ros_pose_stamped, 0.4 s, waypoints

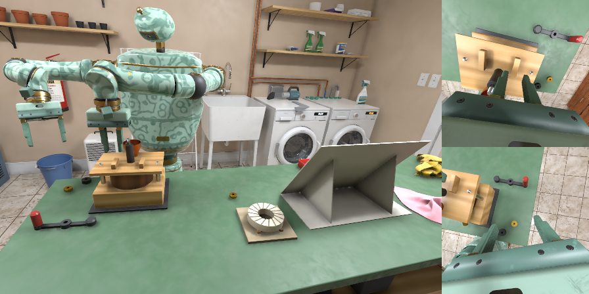R 434 -339 197, 44 22 -87, 44 -90 0, 76. L 501 -124 197, 0 0 -100, 1 -100 0, 30. Base. Camera 1195 81 493, -90 18 -39, 17 98 6
right_pose: {position: {x: 0.4340, y: -0.3394, z: 0.1967}, orientation: {x: -0.942, y: -0.219, z: -0.247, w: 0.058}}
right_gripper: {position: 0.0757}
left_pose: {position: {x: 0.5007, y: -0.1241, z: 0.1972}, orientation: {x: 1.000, y: 0.003, z: 0.001, w: 0.002}}
left_gripper: {position: 0.0301}
base: {forward: 0.0000, left: 0.0000, turn_left: 0.000}

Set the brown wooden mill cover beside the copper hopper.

right_pose: {position: {x: 0.4342, y: -0.3393, z: 0.1966}, orientation: {x: -0.942, y: -0.219, z: -0.247, w: 0.058}}
left_pose: {position: {x: 0.5015, y: -0.1232, z: 0.1515}, orientation: {x: 1.000, y: 0.003, z: 0.001, w: 0.002}}
base: {forward: 0.0001, left: 0.0000, turn_left: 0.000}
